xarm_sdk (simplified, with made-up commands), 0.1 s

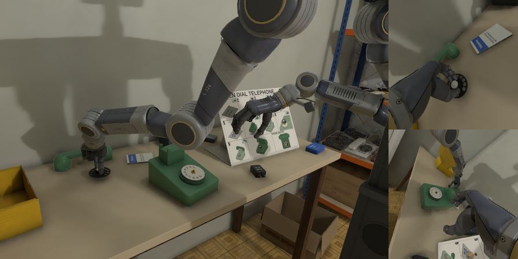R 331 -41 192, 30 20 -93, 36 88 30, 63, tips 14 7 125, 24 85 125, 6 86 126, -9 40 66, -21 39 59. L 616 360 35, 1 0 -100, -98 20 -1, 21, tips 15 -29 124, 23 -65 125, 6 -66 125, -10 -41 58, -21 -41 53. Base. Camera -219 594 489, 75 -57 -34, -59 -81 5
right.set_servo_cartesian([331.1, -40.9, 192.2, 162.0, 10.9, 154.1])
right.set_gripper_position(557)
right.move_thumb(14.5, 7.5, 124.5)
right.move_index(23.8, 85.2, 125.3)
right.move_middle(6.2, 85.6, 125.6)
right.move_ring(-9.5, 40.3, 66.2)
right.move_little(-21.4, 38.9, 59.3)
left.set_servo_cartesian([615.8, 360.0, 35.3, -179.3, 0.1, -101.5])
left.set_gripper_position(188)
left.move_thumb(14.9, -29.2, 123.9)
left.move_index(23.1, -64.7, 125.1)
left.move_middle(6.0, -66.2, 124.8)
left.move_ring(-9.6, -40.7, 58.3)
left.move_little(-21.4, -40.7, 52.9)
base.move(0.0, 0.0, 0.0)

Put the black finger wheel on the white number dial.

right.set_servo_cartesian([330.7, -41.0, 192.3, 161.9, 10.9, 154.1])
right.set_gripper_position(561)
right.move_thumb(14.5, 7.4, 124.5)
right.move_index(23.8, 86.2, 125.3)
right.move_middle(6.1, 85.8, 125.6)
right.move_ring(-9.5, 40.3, 66.3)
right.move_little(-20.7, 39.5, 59.6)
left.set_servo_cartesian([600.2, 360.1, 57.5, -175.5, 1.0, -96.4])
left.set_gripper_position(56)
left.move_thumb(16.1, -39.1, 120.8)
left.move_index(22.7, -60.2, 123.9)
left.move_middle(6.0, -60.4, 122.9)
left.move_ring(-9.6, -41.0, 57.7)
left.move_little(-21.3, -41.3, 51.5)
base.move(0.1, -0.2, 0.0)
